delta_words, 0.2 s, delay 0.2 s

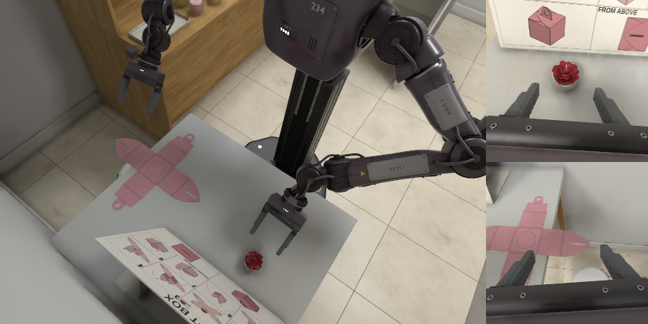R -292 799 693, -33 67 -66, -89 0 45, 96. L 114 874 290, -48 64 -60, -78 0 63, 80. Base. Camera 938, 5 85 52, 100 -6 0

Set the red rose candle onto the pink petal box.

R right 0 L left 23 down 32 near 34 close 4 B500500500
